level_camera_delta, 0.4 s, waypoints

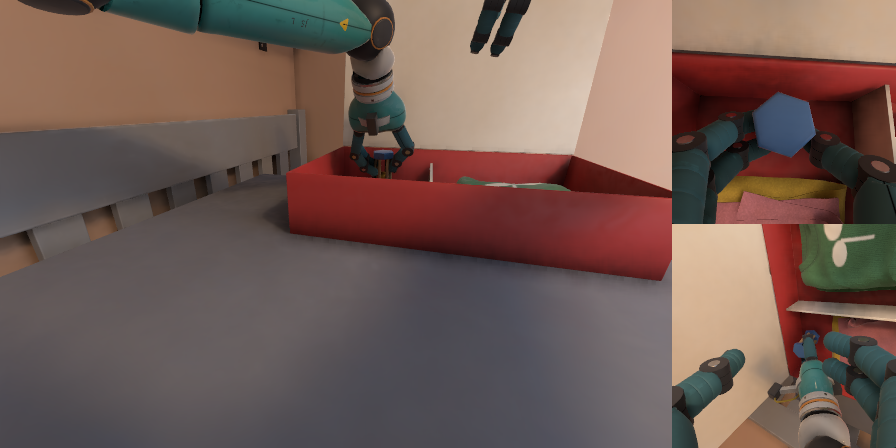R 191 -92 425, 4 80 60, -34 58 -74, 61, tips 0 -40 145, 12 39 146, -12 38 146. L 89 106 555, 22 83 51, 95 -6 -31, 18, tips 0 17 145, 12 -20 147, -12 -16 145. Base. Head 8 22. Camera 965, 0 37 93, 100 0 0

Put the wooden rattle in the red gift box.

R500500500500500500501t500500500i500500500m500500500 L500510499500500500485t500494498i500508498m500501499
